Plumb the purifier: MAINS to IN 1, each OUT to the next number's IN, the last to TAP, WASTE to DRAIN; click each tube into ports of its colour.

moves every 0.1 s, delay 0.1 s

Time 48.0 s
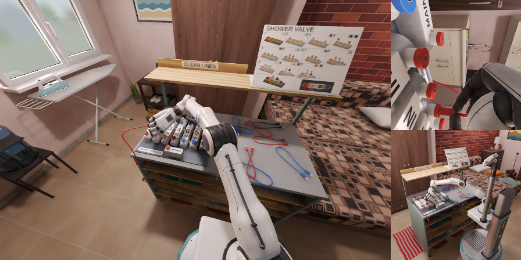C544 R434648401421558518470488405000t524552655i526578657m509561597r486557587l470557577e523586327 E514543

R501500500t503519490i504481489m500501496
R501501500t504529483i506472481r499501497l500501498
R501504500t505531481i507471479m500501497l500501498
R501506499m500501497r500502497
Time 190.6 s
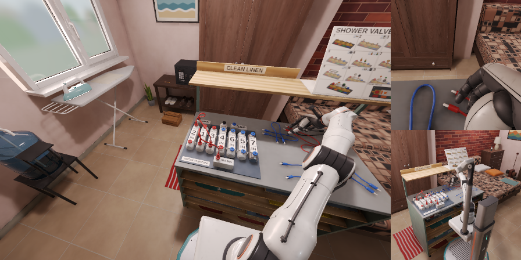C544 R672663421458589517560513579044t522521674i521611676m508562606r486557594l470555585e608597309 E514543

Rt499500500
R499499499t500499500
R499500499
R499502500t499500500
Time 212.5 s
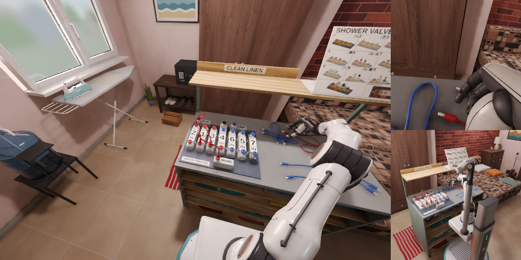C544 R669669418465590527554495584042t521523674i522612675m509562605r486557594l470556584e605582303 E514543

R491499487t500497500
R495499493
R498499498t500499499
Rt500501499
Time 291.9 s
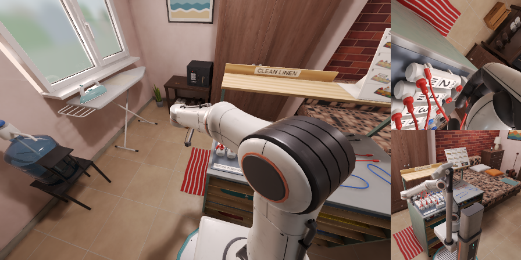C544 R540629382596529507475566571011t524544654i525590656m509562605r486557594l470555584e533540276 E514543

hold
hold
R507504500
R514509502
R517512503
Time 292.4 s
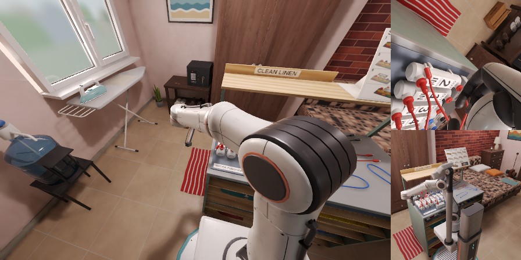C544 R542630383596529507475566571011t524544654i525590656m509562605r486557594l470555584e534540277 E514543

R516511502
R515510502
R515509502
R514507501
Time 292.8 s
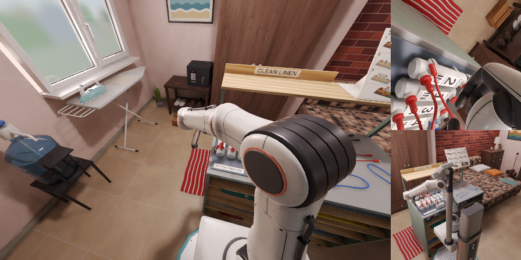C544 R547634384596529506475566571011t524544654i525590656m509562605r486557594l470555584e535541278 E514543

R512504500
R508501500
R503500499
hold
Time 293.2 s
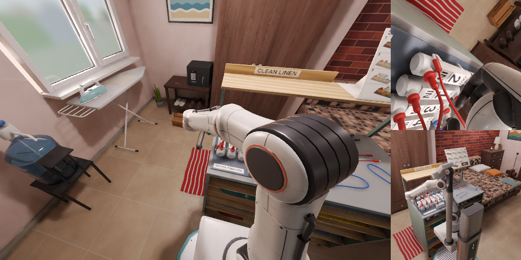C544 R552637385596529506475566570011t524544654i525590656m509562605r486557594l470555584e536541278 E514543

hold
R501499499t500503500i500497500
Rt500505500i500495500
hold
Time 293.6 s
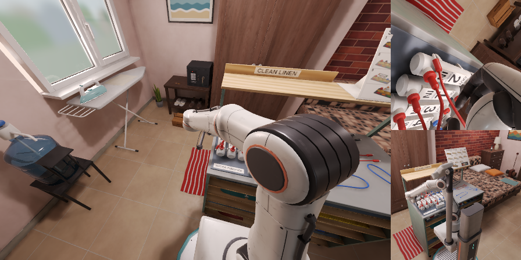C544 R552637385596529507475566570007t524546654i525588657m509562605r486557594l470555584e536541278 E514543

Rt500503500i501495500
Rt500502500i501495500
Rt500502500i501495500
Rt500503500i500495500
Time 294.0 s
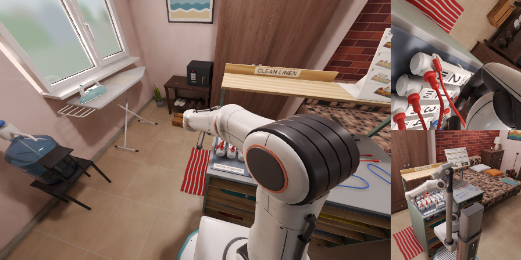C544 R552637385596529507475566570001t524549654i526582657m509562605r486557594l470555584e536541278 E514543

Rt500503500i500495500
Rt500504500i500495500
Rt500504500i501495500
Rt501505500i501494499
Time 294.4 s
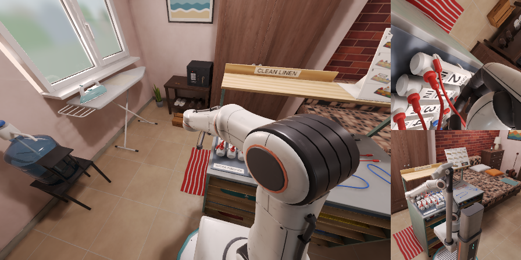C544 R552637385596529507475566570000t524552655i526578658m509562605r486557594l470555584e536541278 E514543

Rt501505500i501494499
Rt501502499i500497499
Rt501505497i501495497m500500499r500500499l501500499
Rt501508496i501492496m500499495r500500496l501501496
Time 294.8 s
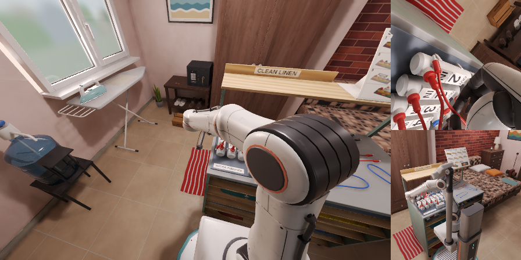C544 R552637385596529507475566571000t524552656i526577658m509562605r486557594l470555584e536541278 E514543

Ri501492495
Rm500500495r500500496l501501496
Rm500500495r499500496l501501497
Rt501508496r499500496l501501497
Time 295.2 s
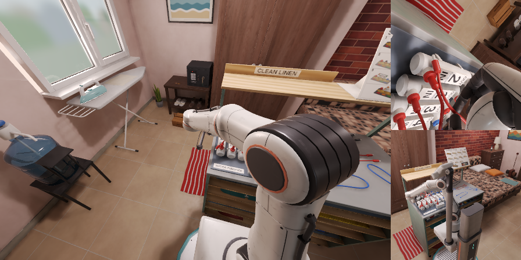C544 R552637385596529507475566571000t524553655i526576657m509561599r486557589l470557580e536541278 E514543

Rm500500496r500501496l500501497
Rm500500496r500501496l500500497
R501498499t502509496i502491496m500500496r500501496l500501497
R499491499502500501500t502512495i502488494m500501496r500501496l500501497
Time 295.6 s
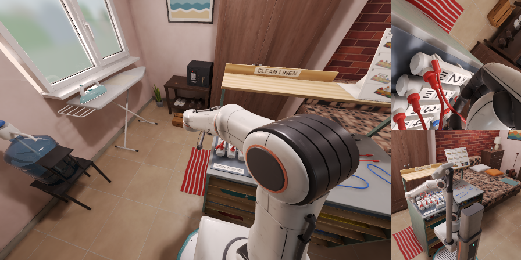C544 R552637385596529507475566571000t524553655i526576657m510561594r486558584l470558576e536541278 E514543

R498483499503499502500
R496475498504499503500t502513494m500502498r499502498l500501498
R495471497505499503500m500502498
R494468497506498503500r499502499
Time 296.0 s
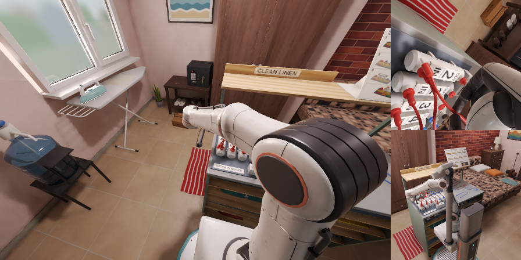C544 R550628384594532510472561574000t524553655i526575657m510564590r486560580l469559573e538538272 E514543

R494468497506498503500r500502499
R494469496506499503500
R494470494507499503500
R495472491508498504500
